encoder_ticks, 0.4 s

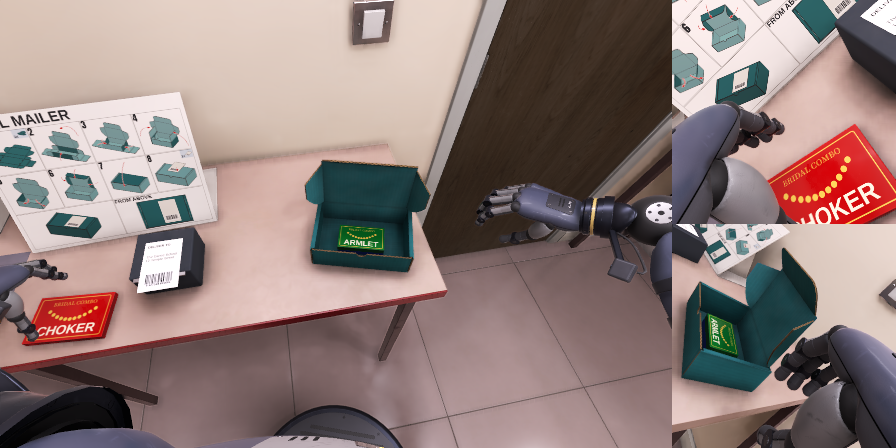R joints 17 45 -13 94 100 -67 -62, 516 -235 153, 16 39 -90, 34 84 43, 43, tips 15 18 124, 21 76 126, 4 75 125, -13 76 121, -27 78 109. L joints -47 36 51 110 62 -56 -12, 272 580 83, 0 0 -100, -97 -24 0, 96, tips 15 12 123, 21 -104 125, 4 -106 125, -12 -107 122, -27 -102 103. Torso joints 811. Base. Head 9 54. Camera 122 11 662, 58 9 -81, 15 -99 0
2245,2555,1905,3118,3186,1291,1338,43,15,18,124,21,76,126,4,75,125,-13,76,121,-27,78,109,1513,2453,2631,3296,2754,1407,1917,96,15,12,123,21,-104,125,4,-106,125,-12,-107,122,-27,-102,103,811,0,0,2048,2145,2667

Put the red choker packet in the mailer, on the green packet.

2245,2555,1905,3118,3186,1291,1338,42,15,18,124,21,76,126,4,76,126,-13,76,121,-28,78,109,1531,2437,2589,3268,2731,1443,1901,96,15,12,123,21,-106,125,4,-106,125,-12,-107,122,-28,-105,102,811,0,0,2048,2145,2667
